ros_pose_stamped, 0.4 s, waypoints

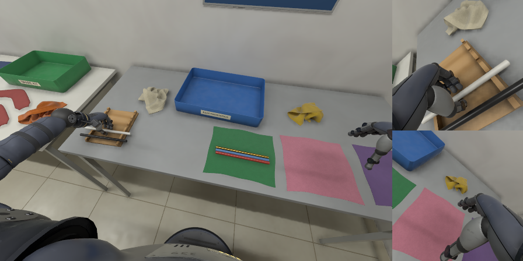R 462 -440 232, 0 0 -100, 100 -5 0, 96, tips 15 -12 123, 21 106 124, 4 106 125, -13 107 122, -28 104 102. L 524 529 30, 0 0 -100, -100 4 0, 22, tips 15 -28 125, 21 -65 126, 4 -66 125, -12 -66 121, -27 -68 109. Base. Head 10 52. Camera 124 13 648, 60 11 -79, 17 -98 0
right_pose: {position: {x: 0.4623, y: -0.4399, z: 0.2320}, orientation: {x: 0.724, y: 0.690, z: -0.001, w: 0.000}}
right_gripper: {position: 0.0960}
right_thumb: {thumb_x: 0.0150, thumb_y: -0.0120, thumb_z: 0.1231}
right_index: {index_x: 0.0211, index_y: 0.1056, index_z: 0.1242}
right_middle: {middle_x: 0.0040, middle_y: 0.1063, middle_z: 0.1253}
right_ring: {ring_x: -0.0125, ring_y: 0.1067, ring_z: 0.1216}
right_little: {little_x: -0.0281, little_y: 0.1044, little_z: 0.1022}
left_pose: {position: {x: 0.5244, y: 0.5292, z: 0.0296}, orientation: {x: 0.692, y: -0.722, z: 0.001, w: 0.002}}
left_gripper: {position: 0.0223}
left_thumb: {thumb_x: 0.0153, thumb_y: -0.0283, thumb_z: 0.1248}
left_index: {index_x: 0.0209, index_y: -0.0653, index_z: 0.1255}
left_middle: {middle_x: 0.0038, middle_y: -0.0659, middle_z: 0.1255}
left_ring: {ring_x: -0.0122, ring_y: -0.0659, ring_z: 0.1212}
left_little: {little_x: -0.0273, little_y: -0.0683, little_z: 0.1095}
base: {forward: 0.0000, left: 0.0000, turn_left: 0.000}
head: {pan: 0.175, tilt: 0.909}

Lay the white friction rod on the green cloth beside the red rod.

right_pose: {position: {x: 0.4626, y: -0.4400, z: 0.2323}, orientation: {x: 0.724, y: 0.690, z: -0.001, w: 0.000}}
left_pose: {position: {x: 0.5244, y: 0.5292, z: 0.0296}, orientation: {x: 0.691, y: -0.723, z: -0.001, w: -0.003}}
left_gripper: {position: 0.0038}
left_thumb: {thumb_x: 0.0154, thumb_y: -0.0384, thumb_z: 0.1249}
left_index: {index_x: 0.0209, index_y: -0.0549, index_z: 0.1257}
left_middle: {middle_x: 0.0038, middle_y: -0.0562, middle_z: 0.1256}
left_ring: {ring_x: -0.0122, ring_y: -0.0589, ring_z: 0.1212}
left_little: {little_x: -0.0274, little_y: -0.0584, little_z: 0.1095}
base: {forward: 0.0000, left: 0.0000, turn_left: -0.001}
head: {pan: 0.177, tilt: 0.909}
